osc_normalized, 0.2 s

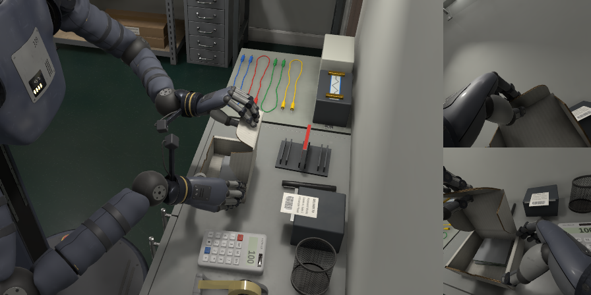R 508 -26 69, 11 76 -64, 99 -16 -2, 83, tips 15 -2 124, 21 95 125, 4 96 125, -13 97 122, -27 96 107. L 573 58 188, 87 -26 -43, -42 8 -90, 4, tips 15 -35 125, 21 -53 125, 4 -55 125, -13 -54 122, -27 -54 109. Camera 592 -794 883, -8 74 -67, 99 10 0

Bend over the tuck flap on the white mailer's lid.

[0.000, 0.000, 0.000, 0.000, 0.000, 0.000, -0.66, 0.000, 0.000, 0.000, 0.000, 0.007, 0.008, 0.000, 0.000, 0.000, 0.000, 0.000, 0.000, 0.000, 0.000, 0.000, -0.038, 0.003, 0.016, 0.053, 0.203, 0.006, 0.55, -0.001, 0.054, 0.000, -0.001, -0.076, 0.002, 0.000, -0.062, 0.006, 0.006, -0.061, 0.000, -0.006, -0.081, 0.006]
